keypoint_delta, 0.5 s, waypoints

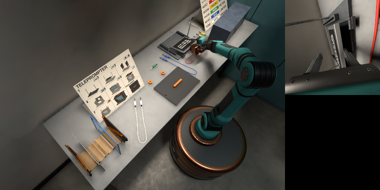R 398 978 1134, -67 40 63, 29 92 -28, 67. Base. Camera 1058, 0 84 54, 100 0 0

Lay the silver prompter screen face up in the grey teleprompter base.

R500529500502505499499496501 B500500500
